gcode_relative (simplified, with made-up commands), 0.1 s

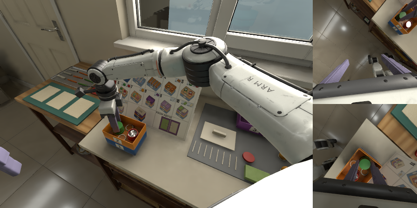R 556 -29 94, 0 1 -100, 95 -32 -1, 43. L 362 251 295, 0 0 -100, 0 -100 0, 128. Base. Head -24 44. Camera 145 -33 581, 66 -29 -70, -41 -91 0

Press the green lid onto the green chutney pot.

T1 G91 G1 X0.5 Y0.3 Z0.4 A0.0 B0.0 C0.0 S33.3
